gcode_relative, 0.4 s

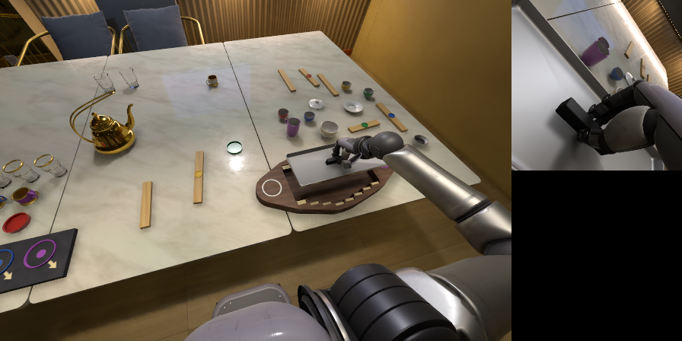R 458 -401 137, 3 0 -100, 100 -1 3, 9, tips 12 30 105, 18 51 107, 3 52 108, -8 34 55. Base. Head -15 55. Camera 120 -21 674, 55 -15 -82, -26 -97 0

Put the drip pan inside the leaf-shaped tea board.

G91 G1 X-1.3 Y-0.8 Z-47.4 A0.1 B-0.8 C-0.7 S0.0
